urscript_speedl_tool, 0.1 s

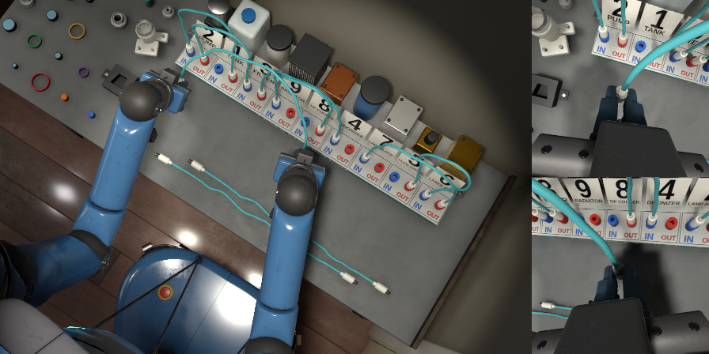R 70 1333 263, 8 88 48, 95 7 -30, 12. L -197 1332 427, 18 89 43, 89 4 -45, 12. Base. Camera 1497, 0 99 17, 100 0 0

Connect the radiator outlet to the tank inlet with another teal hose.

speedl(in_tool([0.128, -0.106, 0.172, 0.19, 0.38, -0.27]), a=5) # right
rq_move(254) # right
speedl(in_tool([0.094, 0.076, 0.136, -0.09, 0.42, -0.03]), a=5) # left
rq_move(255) # left
set_base([0.000, 0.000, 0.00])
